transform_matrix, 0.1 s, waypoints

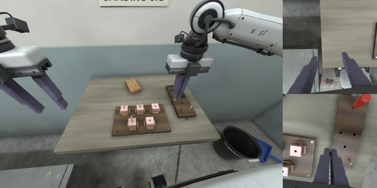R 401 -226 86, 1 -1 -100, -13 -99 1, 5. L 389 218 138, 0 0 -100, 0 -100 0, 57. Base. Head -12 44. Camera 150 -17 368, 70 -15 -69, -21 -98 0
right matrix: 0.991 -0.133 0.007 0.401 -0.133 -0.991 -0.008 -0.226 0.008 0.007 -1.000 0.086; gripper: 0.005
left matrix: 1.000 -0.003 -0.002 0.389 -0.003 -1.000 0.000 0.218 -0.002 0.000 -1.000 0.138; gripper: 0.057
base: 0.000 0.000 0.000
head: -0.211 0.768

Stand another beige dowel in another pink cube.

right matrix: 0.991 -0.133 0.001 0.378 -0.133 -0.991 -0.003 -0.181 0.001 0.003 -1.000 0.090; gripper: 0.000
left matrix: 1.000 -0.004 0.002 0.389 -0.004 -1.000 0.000 0.218 0.002 0.000 -1.000 0.138
head: -0.203 0.766
